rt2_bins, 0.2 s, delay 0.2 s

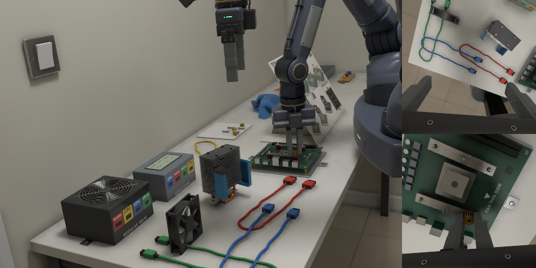R 340 2 55, 0 0 -100, -99 -17 0, 14. L 443 304 342, 0 0 -100, 0 -100 0, 110. Base. Camera 320 1186 500, 22 -93 -31, -98 -20 -10

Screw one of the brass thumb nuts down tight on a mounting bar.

0 128 128 128 127 128 99 188 128 128 128 128 128 128 0 128 128 128
